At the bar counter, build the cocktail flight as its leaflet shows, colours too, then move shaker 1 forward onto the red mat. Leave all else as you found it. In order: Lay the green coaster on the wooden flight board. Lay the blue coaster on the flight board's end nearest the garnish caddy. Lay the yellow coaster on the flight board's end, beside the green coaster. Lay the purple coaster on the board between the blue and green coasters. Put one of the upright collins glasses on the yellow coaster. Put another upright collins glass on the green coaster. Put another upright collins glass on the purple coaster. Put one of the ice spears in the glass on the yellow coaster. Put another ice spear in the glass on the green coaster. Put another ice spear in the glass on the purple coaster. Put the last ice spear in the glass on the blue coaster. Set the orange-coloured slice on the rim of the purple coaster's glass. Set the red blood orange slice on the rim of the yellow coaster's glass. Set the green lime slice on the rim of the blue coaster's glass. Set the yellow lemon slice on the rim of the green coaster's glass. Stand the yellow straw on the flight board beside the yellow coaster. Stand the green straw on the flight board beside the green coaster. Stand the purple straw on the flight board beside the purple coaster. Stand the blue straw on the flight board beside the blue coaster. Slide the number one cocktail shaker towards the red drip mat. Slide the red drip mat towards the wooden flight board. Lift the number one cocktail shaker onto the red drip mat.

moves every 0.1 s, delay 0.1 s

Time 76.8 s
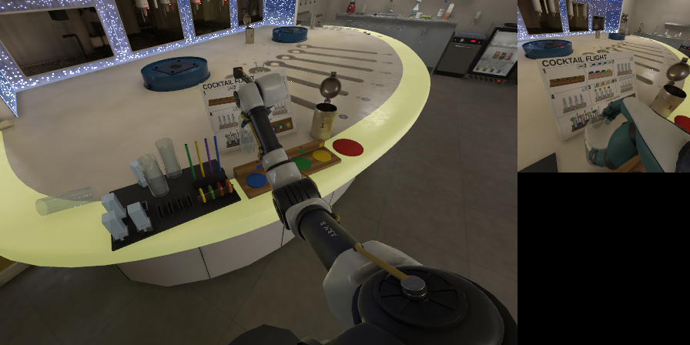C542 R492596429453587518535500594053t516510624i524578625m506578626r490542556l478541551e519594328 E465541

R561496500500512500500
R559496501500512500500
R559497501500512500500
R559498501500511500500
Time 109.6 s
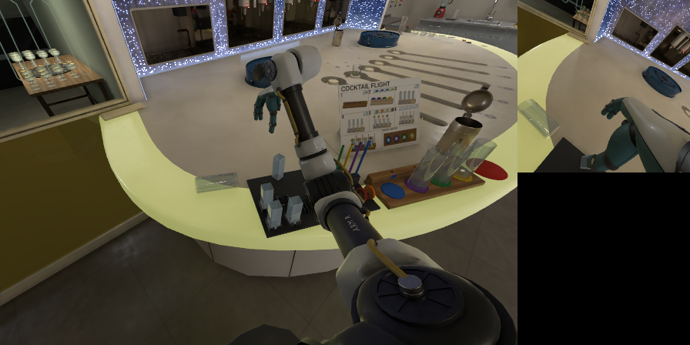C542 R504586405488599491458503591076t515501625i524592625m506593626r490540566l479539559e541591330 E465541

B505507503
hold
hold
hold
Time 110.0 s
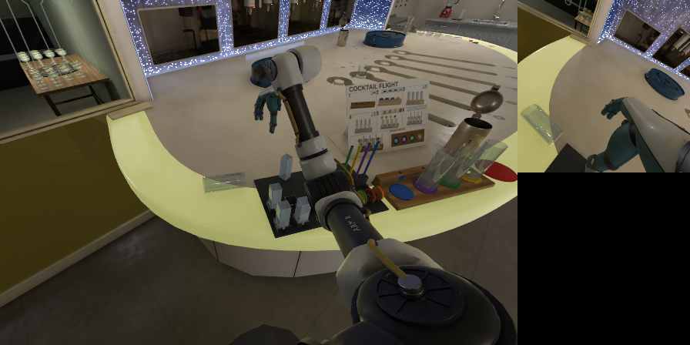C542 R504586405488599491458503591076t515501625i524592625m506593626r490540566l479539559e538591331 E465541

hold
hold
hold
hold
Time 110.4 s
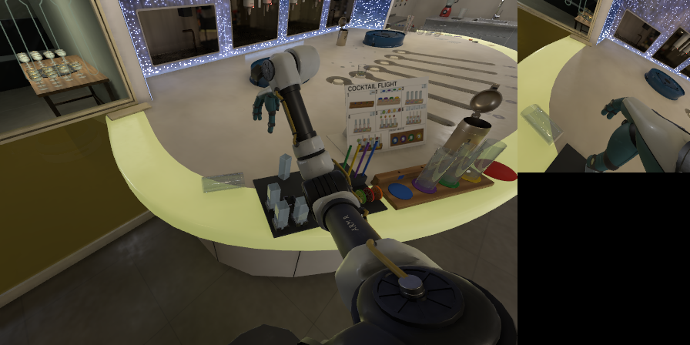C542 R503586405488599491458503591076t515501625i524592625m506593626r490540566l479539559e536591331 E465541

hold
hold
hold
R488499500501501499500
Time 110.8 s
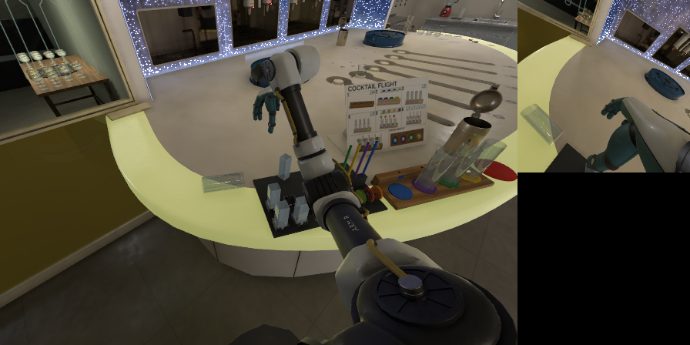C542 R503586405488599491458503591076t515501625i524592625m506593626r490540566l479539559e536591331 E465541

R476500502501502498500
R460503503501503497500
R451507501502504495500
R447512496503504495500
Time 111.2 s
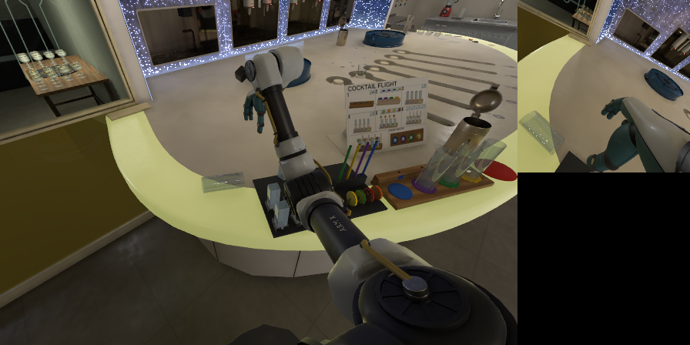C542 R492587407490599492461503592076t515501625i524592625m506593626r490540566l479539559e526591331 E465541

R448518490503505494500
R452524484503505494500
R455528480503505495500
R459532476503505495500
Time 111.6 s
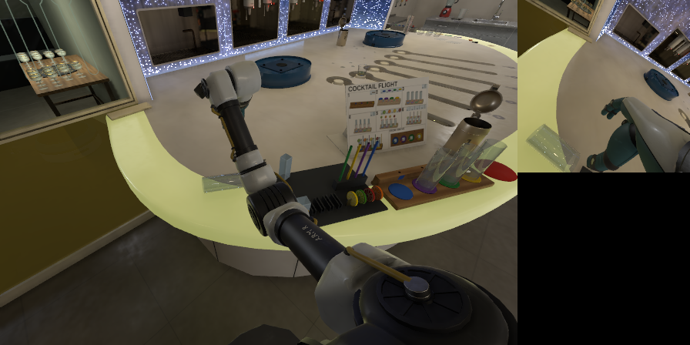C542 R473596404497600496468503595076t515501625i524592625m506593626r490540566l479539559e506594324 E465541

R463535474503505495500
R466537473503505495500
R471536474503504495500
R477532477502504495500
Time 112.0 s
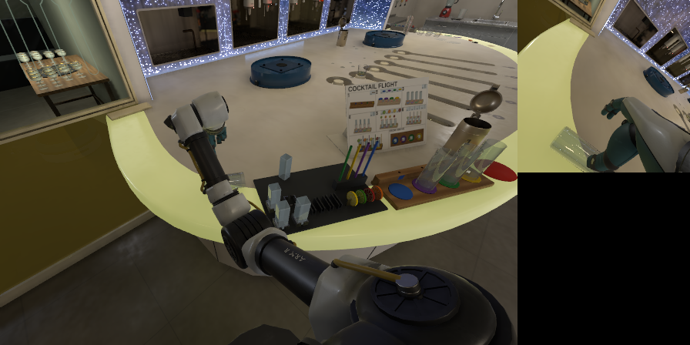C542 R459610395504600500474501597076t515501625i524592625m506593626r490540566l479539559e493603312 E465541

R485526483502503496500
R492520490501502498500
R497517495500501499500
R500509498
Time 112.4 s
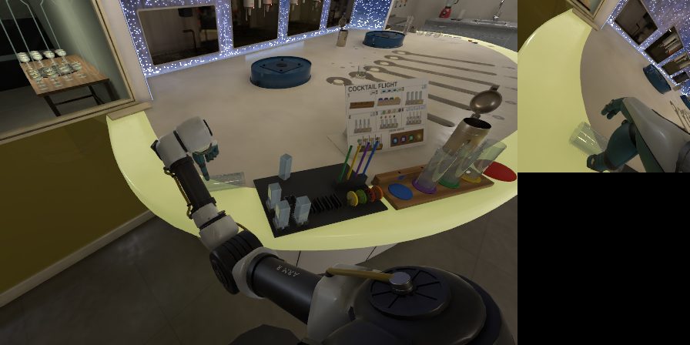C542 R454620389508600502478500598076t515501625i524592625m506593626r490540566l479539559e488608302 E465541

hold
hold
hold
hold
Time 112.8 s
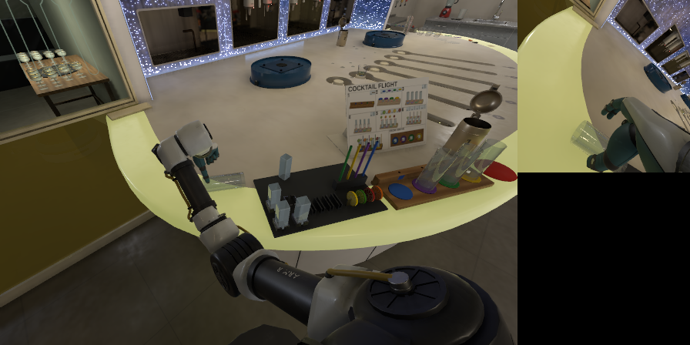C542 R454622389508600502478500598076t515501625i524592625m506593626r490540566l479539559e488609301 E465541

hold
hold
R501498499
hold
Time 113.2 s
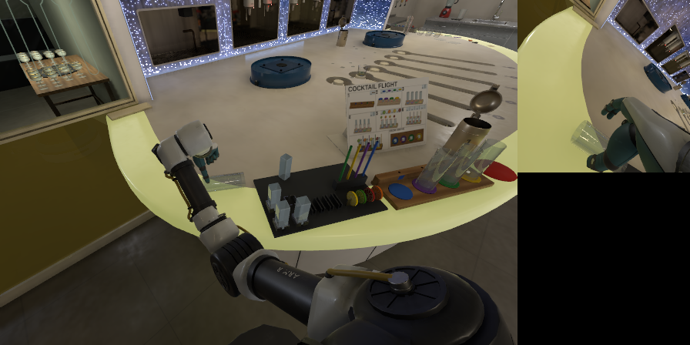C542 R454622389508600501478500598076t515501625i524592625m506593626r490540566l479539559e488609301 E465541

hold
R500498499
hold
hold
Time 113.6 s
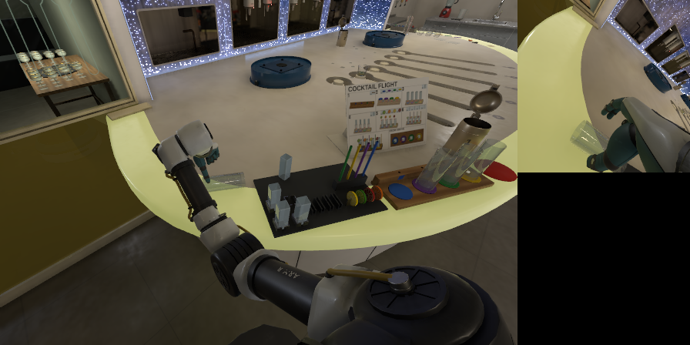C542 R455622389508600501478500598076t515501625i524592625m506593626r490540566l479539559e488609301 E465541

R499509500
R498520500501501500500
R498529500
R498530500
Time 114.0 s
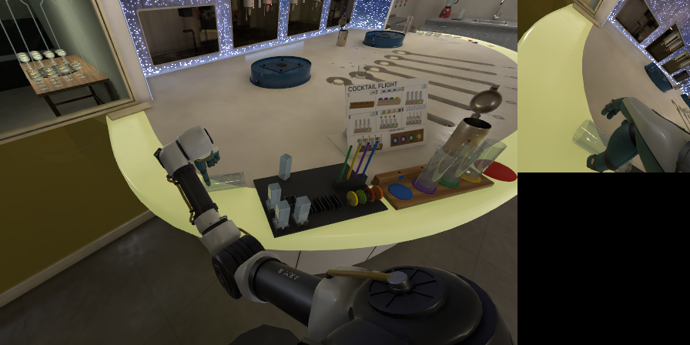C542 R454628390509600502479500598076t515501625i524592625m506593626r490540566l479539559e489610301 E465541

R499528499
R499522499
R500512499
hold
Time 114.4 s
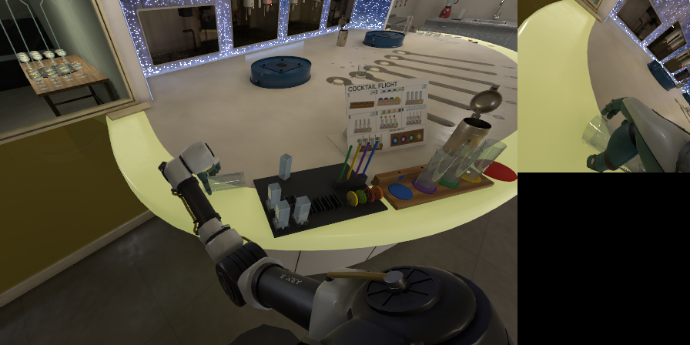C542 R454638390509600502479500598076t515501625i524592625m506593626r490540566l479539559e491613298 E465541

hold
hold
Rt500511500i500487500m500488500
hold
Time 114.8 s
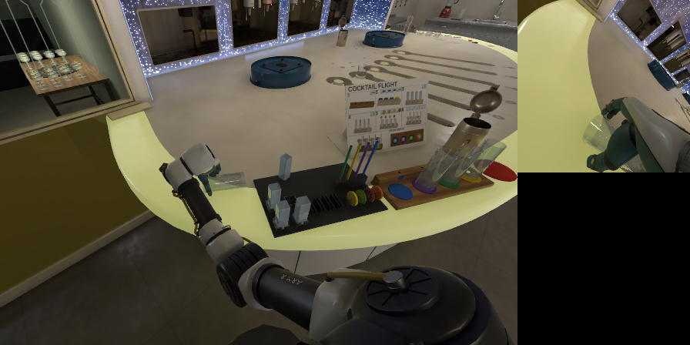C542 R454639390508600502479500598076t515502625i524592625m506592626r490540566l479539559e491613298 E465541

Rt500510500i500488500m500488500
Rt500510500
Rt500499500i500499500m500499500
Rt500504500i499498500m500498499r500500499
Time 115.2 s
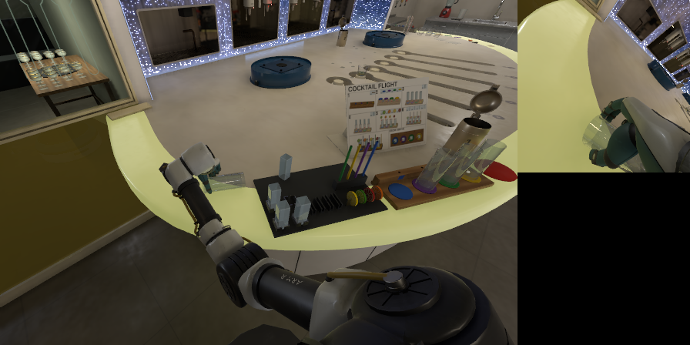C542 R454639390508600502479500598055t515511625i524580625m506580626r490540566l479539559e491613298 E465541

Rt501508499i499496499m500496498r500500497l500500498
Rt501512499i499495500m500495499
Rr500500497l501500497
Rt501512499i500493500m500493499r500500497
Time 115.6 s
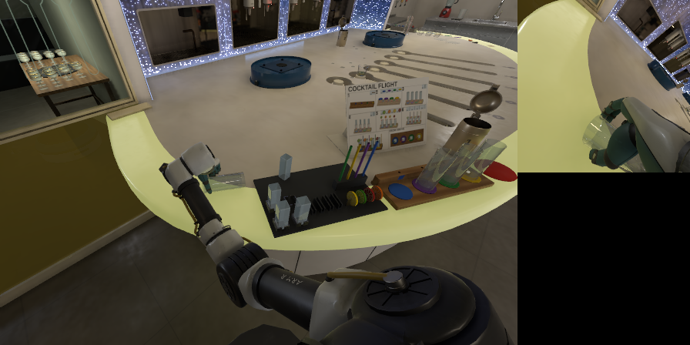C542 R454639390508600502479500598054t515511625i523580625m506580625r490540563l479539557e491613298 E465541

Rr500500497l501500498
Rr500500497l500500498
hold
R500496498t500512499r500501497l500500498
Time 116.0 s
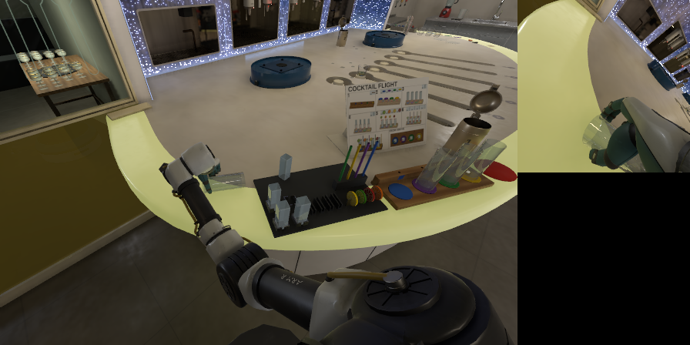C542 R454639390508600502479500598053t515511624i524579626m507580625r491540560l479539554e491613298 E465541

R501486498
R502475499l500501498
R502465500
R503461500t501512499r499501499
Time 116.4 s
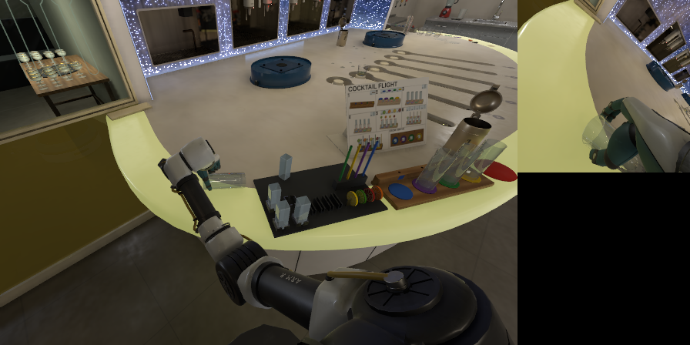C542 R454633390508600502479500598053t515511624i524579626m507580625r491541557l479540552e491613298 E465541

R507461500
R512464501r499501499l500501499
R520470503
R527475505
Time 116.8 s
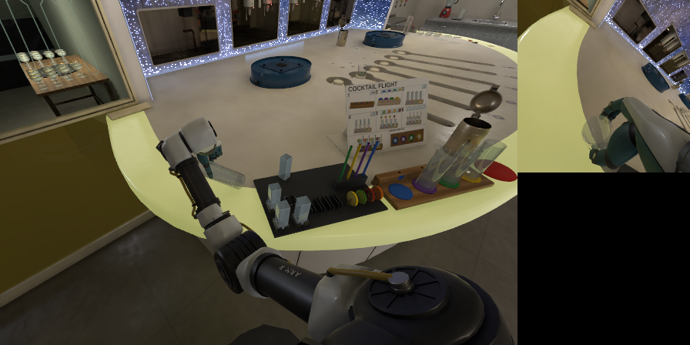C542 R458619391508600502479499598053t515511625i524579626m506579625r490542556l478541551e490609302 E465541

R533482506i499493499m500496499r500502499
R534486506
R532491506
R527494505
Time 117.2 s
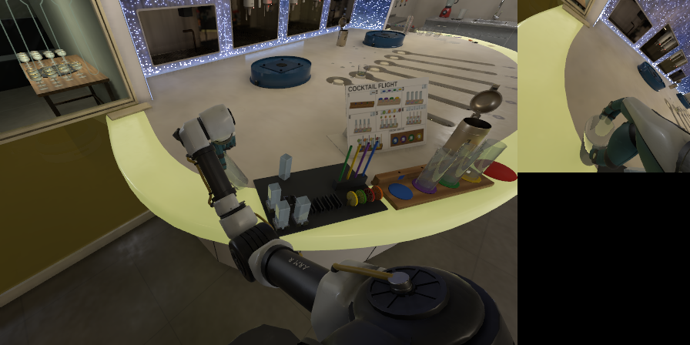C542 R470613394508600502479499598052t515511624i524579625m506578625r490543556l478541551e497609308 E465541

R516488502
R507480500
R503470502500501502500
R505467506499501503500
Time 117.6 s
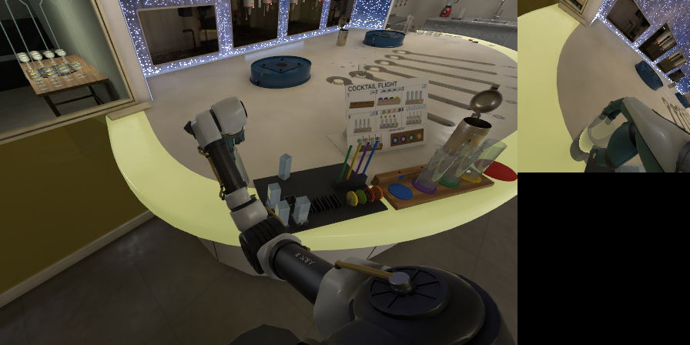C542 R476608395508600502479500598052t515512624i524579625m506578625r490543555l478541551e502609311 E465541

R511459513499502505500
R517453519499503507500
R523451524499503508500
R527454526499503509500
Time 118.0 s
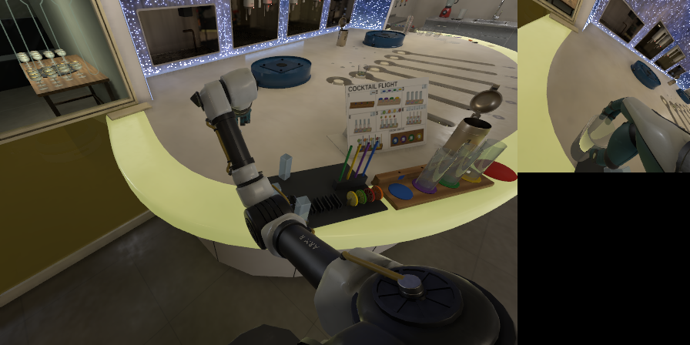C542 R481593401500600500482500598052t515512624i524579625m506578625r490543555l478541551e504600320 E465541

R531457526499503510500
R535458524499504510500
R537458518499503509500
R537457513499503507500
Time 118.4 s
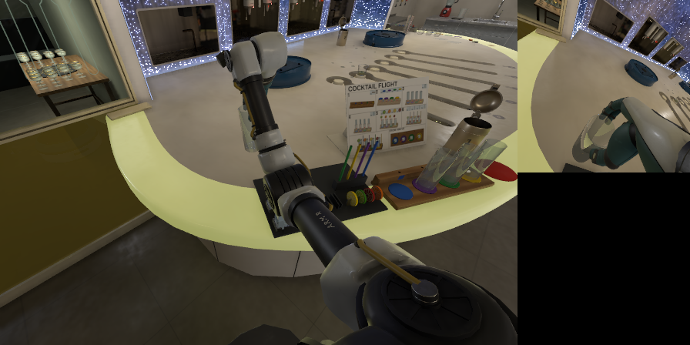C542 R493577411488599499486500599052t515512624i524579625m506578625r490543555l478541551e514586331 E465541

R536455508499502506500
R532457505500502505500
R526464502500501504500
R518474500500501503500
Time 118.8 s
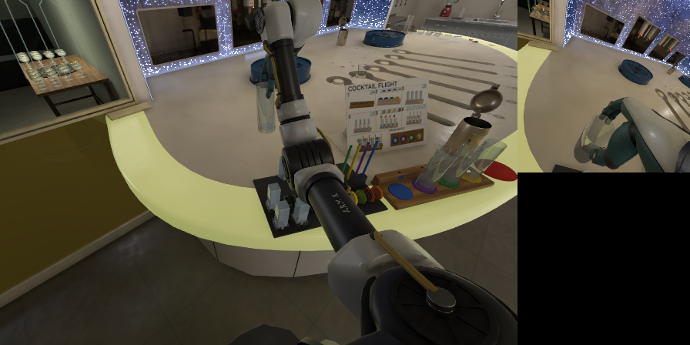C542 R506561415479598498489500599052t515512624i524579625m506578625r490543555l478541551e523573337 E465541

R509484499
hold
hold
hold
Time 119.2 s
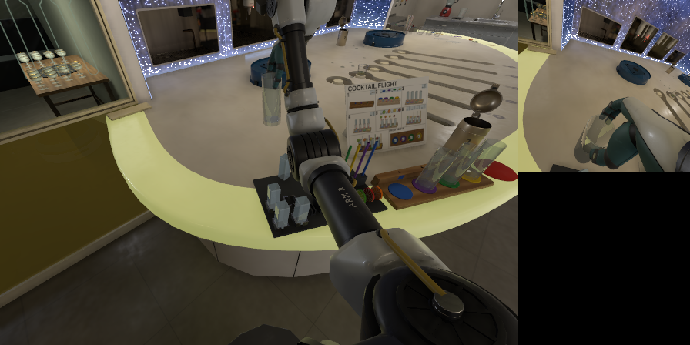C542 R510556415477597498490500599052t515512624i524579625m506578625r490543555l478541551e525568338 E465541

hold
hold
hold
hold
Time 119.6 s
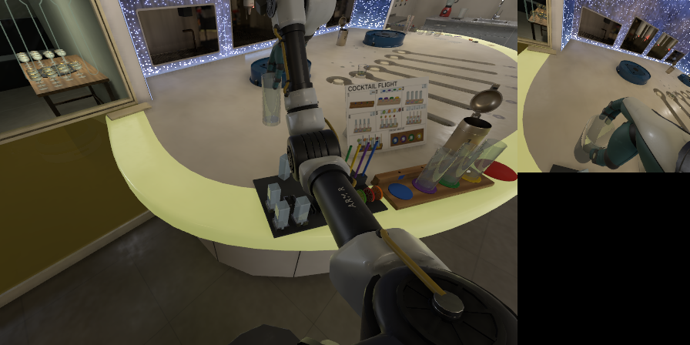C542 R510556415477597498490500599052t515512624i524579625m506578625r490543555l478541551e525568338 E465541

R500497497
hold
hold
R500498498
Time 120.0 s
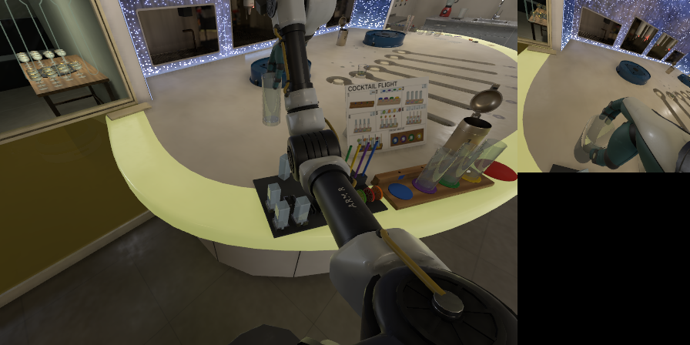C542 R510556415478597498490500599052t515512624i524579625m506578625r490543555l478541551e525568338 E465541

hold
B499499500
B497497499
B493494499
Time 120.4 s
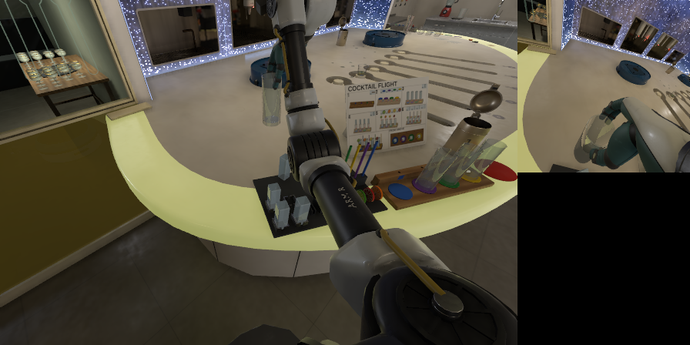C542 R510557415478597498490500599052t515512624i524579625m506578625r490543555l478541551e526568338 E465541

B489491498
B485487497
B481484496
B478481496
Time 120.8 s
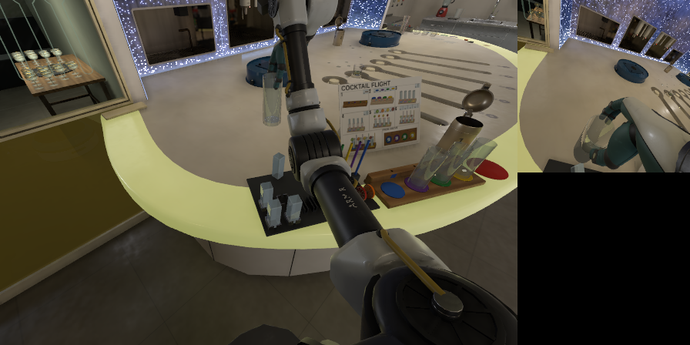C542 R510556415478597498490500599052t515512624i524579625m506578625r490543555l478541551e526568338 E465541

B475479495
B472477494
B470475494
B467472494
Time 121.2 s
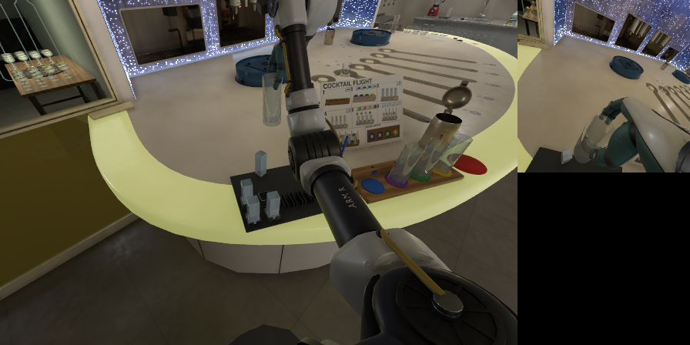C542 R510557415478597498490500599052t515512624i524579625m506578625r490543555l478541551e524568338 E465541

B465470493
B464470493
B463469493
B462468492
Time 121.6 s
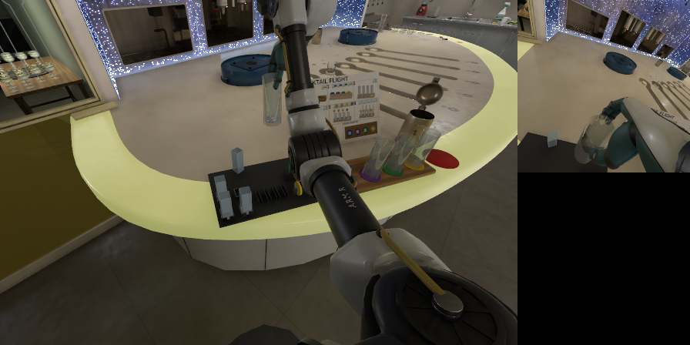C542 R510557415477597498490500599052t515512624i524579625m506578625r490543555l478541551e523568339 E465541

B462468492
B462468493
B463469493
B464470493
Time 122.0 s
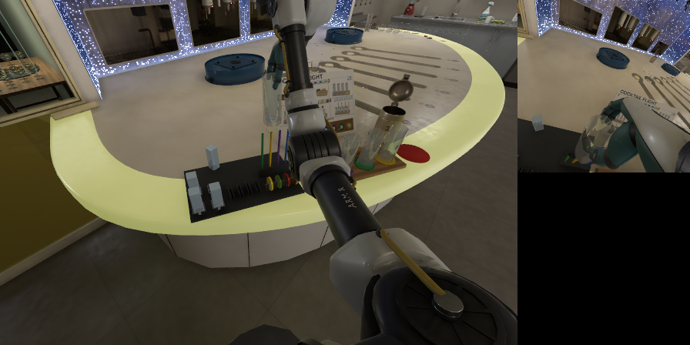C542 R510556415477597498490500599052t515512624i524579625m506578625r490543555l478541551e523568339 E465541

B465471493
B467472493
B469474494
B472476495
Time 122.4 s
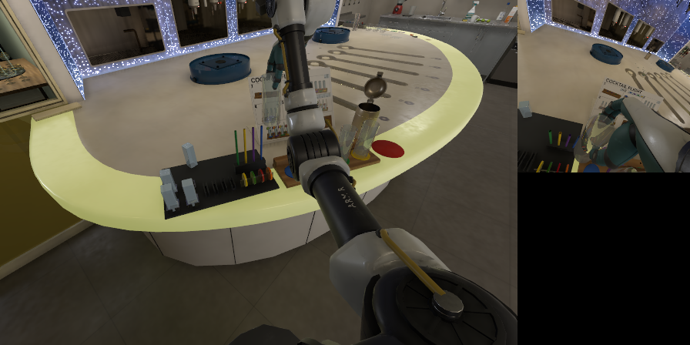C542 R509556415478597498490500599052t515512624i524579625m506578625r490543555l478541551e523568339 E465541

B475478495
B477480495
B480484496
B484487497
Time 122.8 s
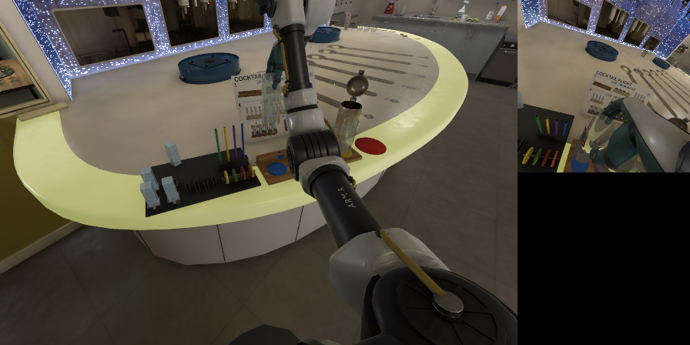C542 R509557415477597498490500599052t515512624i524579625m506578625r490543555l478541551e523568338 E465541

B488490498
Rt502512499m500497500 B492493498
B496496499
hold
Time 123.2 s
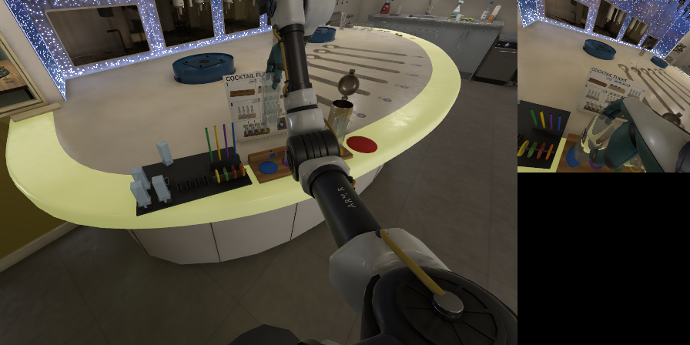C542 R509556415477597498490500599052t515512624i524579625m506578625r490543555l478541551e524568338 E465541

hold
hold
hold
hold
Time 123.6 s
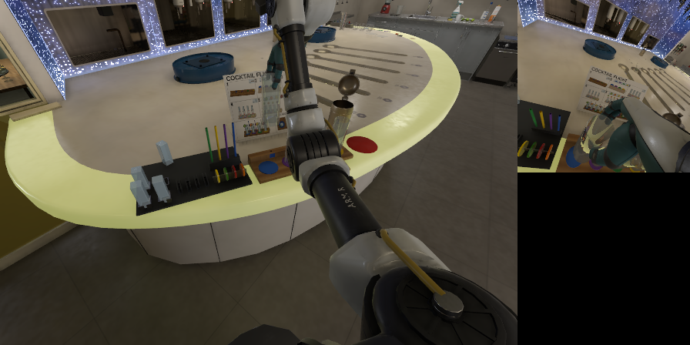C542 R509557415478597498490500599052t516512624i524580625m506578625r490543555l478541551e525568338 E465541

hold
hold
hold
hold
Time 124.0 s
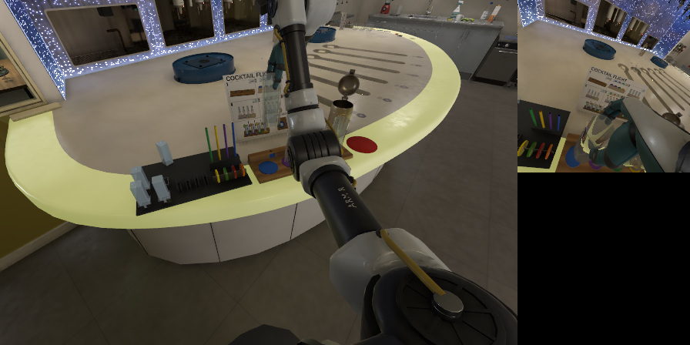C542 R510557415478597498490500599052t516512624i524580625m506578625r490543555l478541551e525568338 E465541

hold
hold
R500509499
R500523500
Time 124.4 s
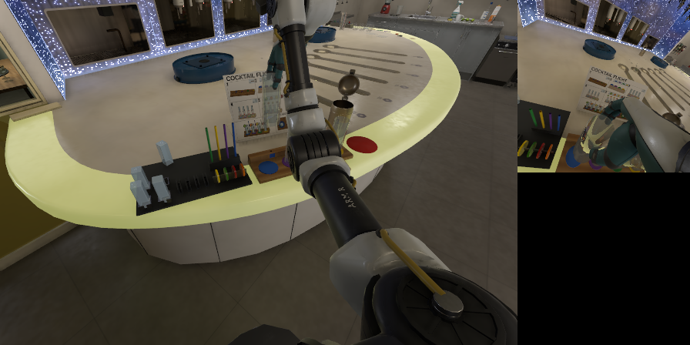C542 R510557415477597498490500599052t516512624i524580625m506578625r490543555l478541551e526568338 E465541

R499540502501500500500
R499548502
R498554500502500500500
R499555498502500500500
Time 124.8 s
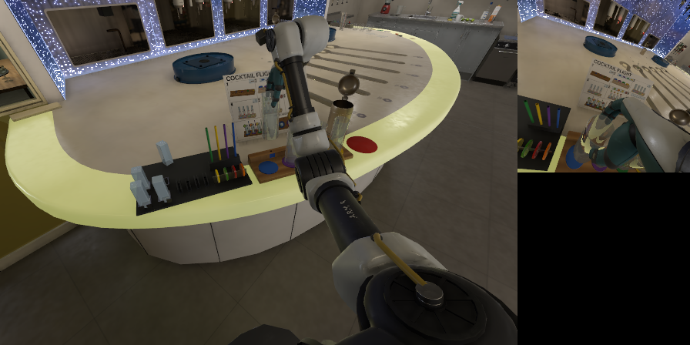C542 R509573417478597499490499599052t516512624i524580625m506578625r490543555l478541551e531579335 E465541

R499556497503500499500
R500552498
R500541498502500500500
R500529498t500512499
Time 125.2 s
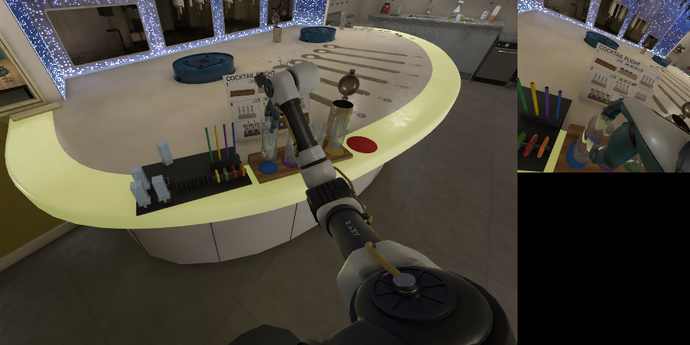C542 R509596417479598502490496599052t516512624i524580625m506578625r490543555l478541551e539594328 E465541

R500514498
R499504498
hold
hold
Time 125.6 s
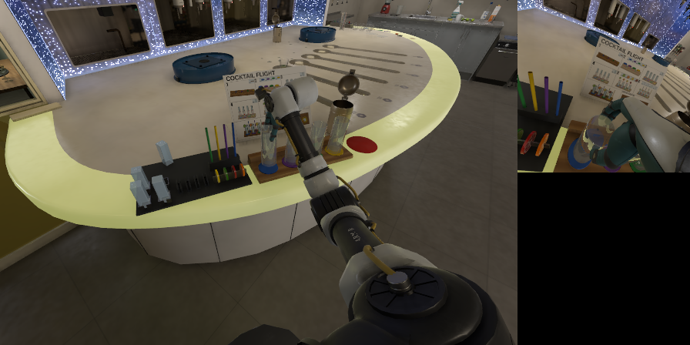C542 R509602417478598503490495599052t515512624i524580625m506578625r490543555l478541551e541599325 E465541

hold
R501502499501501500500
R501508499502501500500
R501511498
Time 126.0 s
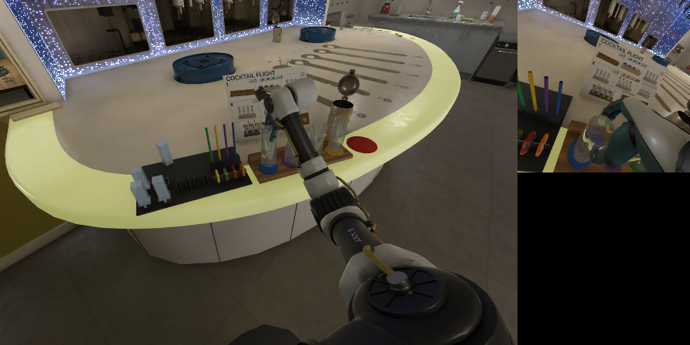C542 R509603417478598503490494599052t515512624i524580625m506578625r490543555l478541551e541599325 E465541

R500509498
R500505498
R499503498
R499500498
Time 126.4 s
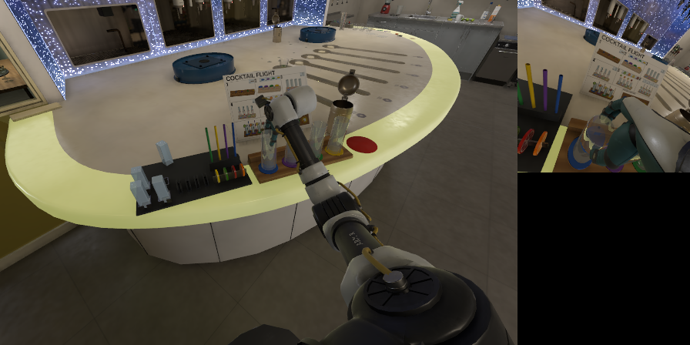C542 R509607417478598504491494599052t515512624i524580625m506578625r490543555l478541551e543601323 E465541

hold
hold
hold
R500498499t501506500i500496500m500499500
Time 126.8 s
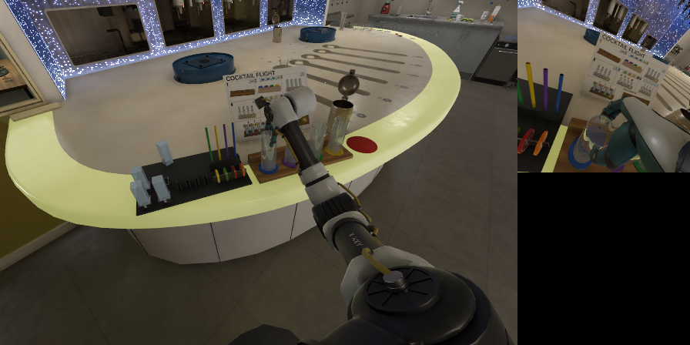C542 R509607417478598504491494599052t515512624i524580625m506578625r490543555l478541551e543602323 E465541

Rt501500500i500499500m500499500
Rt500498500i500502500m500502500
Rt500496500i500504500m500504500
Rt500491500i500511500m500513500r500499502l500499501
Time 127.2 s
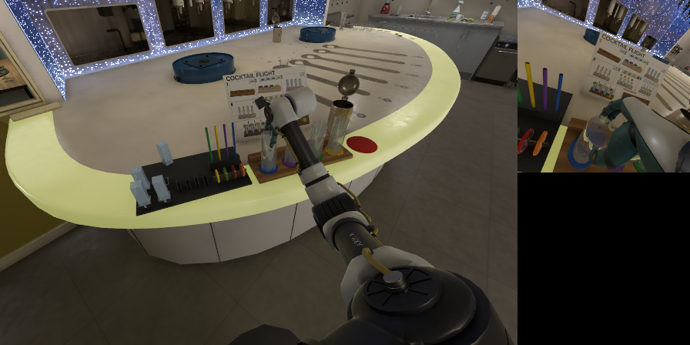C542 R509608417478598504491493599056t515509625i524581626m506579626r490543555l478541551e543602323 E465541

Rt500491500i500511500m500513500r500496503l501497503
R500498498t500495500r500499505l501498505
Rm500503500r500499504
R500492498r500500506l500500502
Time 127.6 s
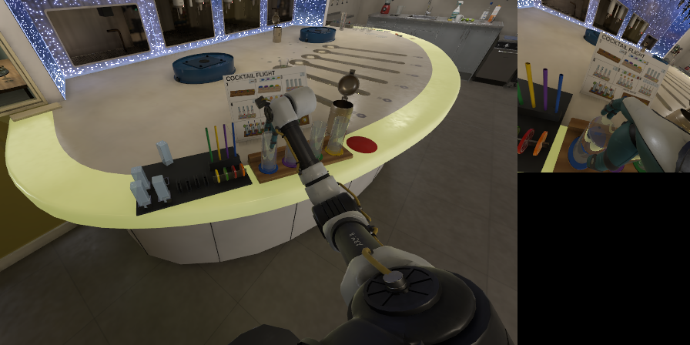C542 R509607417478598504491493599077t515501625i524592626m506593626r490541560l479539555e543602323 E465541

R500481498i499500500l500500502
R499474498r500500504
R498477497500499501500l500500502
R491484493499499502500
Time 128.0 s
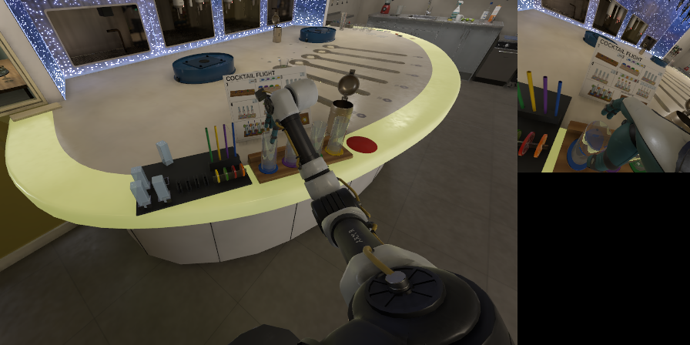C542 R509601417478597505491493599077t515501625i523593626m506593626r490540565l478539557e542599325 E465541

R482490486498498504500l501500502
R470494478498497506500
R460498471498496507500
R453502466497496509500
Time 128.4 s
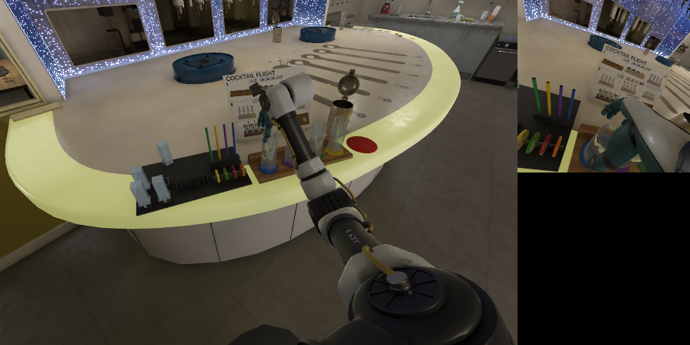C542 R501598411472596502488495599077t515501625i523593626m506593626r490540566l479539559e540600325 E465541

R452506464496495510500
R453509463495494512500
R454512463495493513500
R455515464495492515500
